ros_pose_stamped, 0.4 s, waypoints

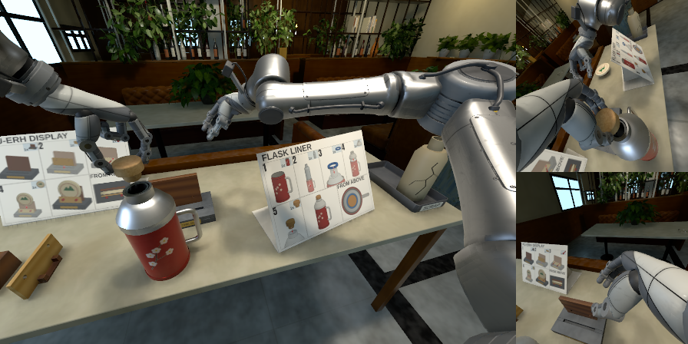R 684 -21 313, -2 64 -77, 100 4 0, 40, tips 14 22 134, 26 78 135, 7 79 135, -11 43 72. L 525 144 329, 0 1 -100, -61 79 1, 42, tips 14 -20 134, 26 -79 136, 7 -78 135, -11 -47 60. Base. Camera 141 -23 520, 81 -21 -55, -25 -97 0
right_pose: {position: {x: 0.6844, y: -0.0213, z: 0.3133}, orientation: {x: -0.649, y: -0.679, z: -0.239, w: 0.246}}
right_gripper: {position: 0.0404}
right_thumb: {thumb_x: 0.0139, thumb_y: 0.0220, thumb_z: 0.1336}
right_index: {index_x: 0.0256, index_y: 0.0782, index_z: 0.1351}
right_middle: {middle_x: 0.0067, middle_y: 0.0789, middle_z: 0.1354}
right_ring: {ring_x: -0.0110, ring_y: 0.0431, ring_z: 0.0716}
left_pose: {position: {x: 0.5249, y: 0.1439, z: 0.3293}, orientation: {x: -0.322, y: 0.947, z: 0.007, w: 0.000}}
left_gripper: {position: 0.0420}
left_thumb: {thumb_x: 0.0136, thumb_y: -0.0203, thumb_z: 0.1340}
left_index: {index_x: 0.0261, index_y: -0.0790, index_z: 0.1356}
left_middle: {middle_x: 0.0071, middle_y: -0.0781, middle_z: 0.1348}
left_ring: {ring_x: -0.0109, ring_y: -0.0467, ring_z: 0.0604}
base: {forward: 0.0000, left: 0.0000, turn_left: 0.000}

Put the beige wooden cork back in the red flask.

right_pose: {position: {x: 0.6847, y: -0.0205, z: 0.3131}, orientation: {x: -0.649, y: -0.679, z: -0.238, w: 0.246}}
right_gripper: {position: 0.0406}
right_thumb: {thumb_x: 0.0136, thumb_y: 0.0217, thumb_z: 0.1337}
right_middle: {middle_x: 0.0067, middle_y: 0.0784, middle_z: 0.1352}
right_ring: {ring_x: -0.0110, ring_y: 0.0431, ring_z: 0.0717}
left_pose: {position: {x: 0.5251, y: 0.1445, z: 0.3226}, orientation: {x: -0.328, y: 0.945, z: 0.008, w: 0.000}}
left_gripper: {position: 0.0275}
left_thumb: {thumb_x: 0.0156, thumb_y: -0.0423, thumb_z: 0.1291}
left_index: {index_x: 0.0243, index_y: -0.0667, index_z: 0.1333}
left_middle: {middle_x: 0.0068, middle_y: -0.0680, middle_z: 0.1319}
left_ring: {ring_x: -0.0108, ring_y: -0.0460, ring_z: 0.0608}
base: {forward: 0.0000, left: -0.0001, turn_left: 0.000}
